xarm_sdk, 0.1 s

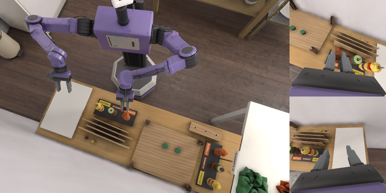R 472 -300 249, 67 0 -74, 0 -100 0, 54. L 539 68 224, 67 0 -74, 0 -100 0, 20. Base. Camera 701 207 1303, -23 -3 -97, -12 99 0
right.set_servo_cartesian([471.7, -300.0, 248.6, -179.7, -42.1, -0.1])
right.set_gripper_position(492)
left.set_servo_cartesian([539.4, 67.5, 224.1, -179.9, -42.1, -0.3])
left.set_gripper_position(178)
base.move(0.0, 0.0, 0.0)

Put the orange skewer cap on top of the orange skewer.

right.set_servo_cartesian([472.0, -299.9, 248.6, -179.7, -42.1, -0.1])
left.set_servo_cartesian([548.6, 67.5, 224.0, -179.8, -42.1, -0.3])
left.set_gripper_position(78)
